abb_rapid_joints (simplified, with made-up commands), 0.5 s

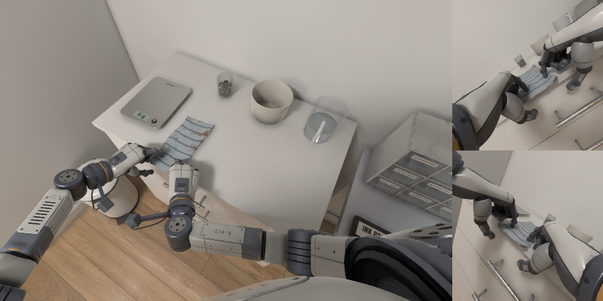R joints 12 3 -69 82 -58 -73 101, 419 55 -5, 54 6 -84, 82 -25 51, 31, tips 15 16 124, 15 81 125, 6 43 74, -10 40 66, -21 39 59. L joints 21 36 -36 67 121 -43 -89, 475 120 -3, 21 -47 -86, -51 69 -51, 30, tips 15 -16 125, 15 -79 125, 6 -43 74, -10 -40 66, -21 -39 60. Torso joints 653. Camera 106 -17 591, 52 -13 -85, -24 -97 0
T_ROB_R: MoveAbsJ [11.7,2.6,-68.8,81.9,-57.6,-72.6,101.1], v10, fine, tool0;
T_ROB_R: g_MoveTo 31.3;
T_ROB_R: Set_thumb [15.1,15.9,124.5];
T_ROB_R: Set_index [14.9,81.1,125.5];
T_ROB_R: Set_middle [6.2,43.4,74.4];
T_ROB_R: Set_ring [-10.3,39.8,65.8];
T_ROB_R: Set_little [-21.2,39.1,59.5];
T_ROB_L: MoveAbsJ [20.9,35.5,-35.9,66.8,120.9,-43.2,-88.5], v10, fine, tool0;
T_ROB_L: g_MoveTo 29.9;
T_ROB_L: Set_thumb [15.1,-16.1,124.5];
T_ROB_L: Set_index [15.0,-78.6,125.2];
T_ROB_L: Set_middle [6.3,-43.5,74.1];
T_ROB_L: Set_ring [-10.1,-40.1,65.8];
T_ROB_L: Set_little [-21.4,-39.0,59.7];
Set_torso [653.4];

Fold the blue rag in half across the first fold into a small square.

T_ROB_R: MoveAbsJ [15.8,0.3,-78.4,71.7,-63.0,-79.1,113.6], v100, fine, tool0;
T_ROB_R: g_MoveTo 20.6;
T_ROB_R: Set_thumb [15.1,20.9,124.0];
T_ROB_R: Set_index [15.4,74.1,125.2];
T_ROB_R: Set_middle [6.1,43.4,73.7];
T_ROB_R: Set_ring [-10.3,40.1,65.4];
T_ROB_R: Set_little [-20.9,39.0,59.5];
T_ROB_L: MoveAbsJ [17.1,30.2,-27.5,58.7,128.8,-50.7,-103.4], v80, fine, tool0;
T_ROB_L: g_MoveTo 21.0;
T_ROB_L: Set_thumb [15.1,-20.6,124.0];
T_ROB_L: Set_index [15.3,-74.0,124.9];
T_ROB_L: Set_middle [6.3,-43.5,73.8];
T_ROB_L: Set_ring [-10.2,-40.0,65.5];
T_ROB_L: Set_little [-21.1,-39.1,59.7];
